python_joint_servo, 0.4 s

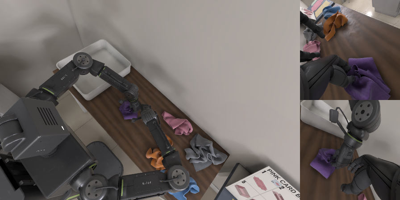R joints 85 45 -95 115 66 -50 29, 485 -61 932, -1 0 -100, 65 76 0, 40, tips 12 13 104, 18 65 105, 3 65 105, -11 67 102, -23 68 92. L joints 91 21 -113 91 97 -53 -22, 480 30 852, -2 37 -93, -3 93 37, 0, tips 13 -34 103, 18 -47 104, 3 -47 104, -10 -44 102, -23 -45 92. Torso joints 708. Base. Camera 180 -265 1828, 40 24 -89, 69 -71 13
right.servo_j([1.482, 0.781, -1.657, 2.011, 1.157, -0.877, 0.500])
right.gripper.move(0.040)
right.move_thumb(0.012, 0.013, 0.104)
right.move_index(0.018, 0.065, 0.105)
right.move_middle(0.003, 0.065, 0.105)
right.move_ring(-0.011, 0.067, 0.102)
right.move_little(-0.023, 0.068, 0.092)
left.servo_j([1.590, 0.374, -1.965, 1.584, 1.692, -0.933, -0.381])
left.gripper.move(0.000)
left.move_thumb(0.013, -0.034, 0.103)
left.move_index(0.018, -0.047, 0.104)
left.move_middle(0.003, -0.047, 0.104)
left.move_ring(-0.010, -0.044, 0.102)
left.move_little(-0.023, -0.045, 0.092)
torso.move(0.708)
base.move(0.000, 0.000, 0.000)

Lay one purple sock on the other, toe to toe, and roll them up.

right.servo_j([1.484, 0.782, -1.656, 2.012, 1.161, -0.878, 0.499])
right.move_thumb(0.012, 0.013, 0.105)
right.move_ring(-0.011, 0.066, 0.102)
right.move_little(-0.023, 0.067, 0.092)
left.servo_j([1.582, 0.354, -1.977, 1.569, 1.687, -0.918, -0.377])
left.move_thumb(0.014, -0.046, 0.099)
left.move_index(0.017, -0.041, 0.102)
left.move_middle(0.003, -0.045, 0.103)
torso.move(0.707)
